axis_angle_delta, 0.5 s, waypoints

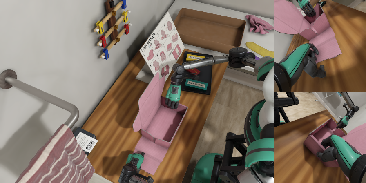R 459 -146 49, 0 1 -100, -14 99 1, 4, tips 15 39 124, 21 60 125, 4 55 125, -12 52 121, -28 56 109. L 524 247 -2, 1 -8 -100, -6 100 -8, 28, tips 16 -17 107, 16 -77 108, 7 -44 74, -10 -40 66, -21 -39 60. Base. Camera 323 652 1195, 26 -56 -79, -93 -38 -4

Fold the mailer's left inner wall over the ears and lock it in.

right position: 0.0 -0.1 -0.5; rotation: -0.55 0.83 0.03 0.5; gripper: 0.0; thumb: -0.1 2.1 -0.9; index: -0.1 -1.4 -0.5; middle: 0.1 -0.7 -0.3; ring: 0.1 -0.5 -0.3; little: 0.0 0.0 0.0
left position: -0.2 -1.4 -0.3; rotation: -0.52 0.83 -0.20 0.4; gripper: 2.8; thumb: 0.0 0.1 0.0; index: 0.0 0.0 0.0; middle: 0.0 0.0 0.1; ring: 0.0 0.0 0.1; little: 0.0 0.0 -0.1
base: 0.0 0.0 0.0
